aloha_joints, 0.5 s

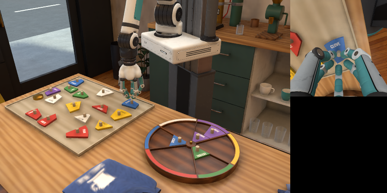R joints -30 21 137 0 22 -96, 364 178 67, 0 0 -100, -59 81 0, 25, tips 0 -20 146, 20 -6 147, 12 17 147, -12 17 147, -19 -6 146. Torso joints 758. Base. Camera 803 1179 637, -40 -79 -47, -88 47 -3
[-0.526, 0.371, 2.388, -0.002, 0.384, -1.672, 0.16, 0.000, -0.020, 0.146, 0.020, -0.006, 0.147, 0.012, 0.017, 0.147, -0.012, 0.017, 0.147, -0.019, -0.006, 0.146, 0.758, 0.000, 0.000, 0.000]

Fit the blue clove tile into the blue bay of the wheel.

[-0.523, 0.454, 2.378, 0.013, 0.307, -1.690, 0.16, 0.000, -0.020, 0.146, 0.020, -0.006, 0.147, 0.012, 0.016, 0.147, -0.013, 0.016, 0.147, -0.019, -0.006, 0.146, 0.758, 0.000, 0.000, 0.000]
